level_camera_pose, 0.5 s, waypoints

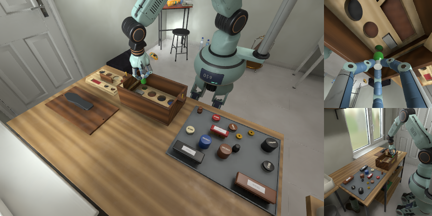R -101 443 662, 2 97 24, -98 -2 19, 15, tips 0 -16 146, 14 7 146, -13 7 146. Base. Camera 561, 1 72 69, 100 -1 0
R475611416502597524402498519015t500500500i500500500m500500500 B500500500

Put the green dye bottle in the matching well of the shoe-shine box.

R475619416502597524402497519000t500507497i492494496m506497497
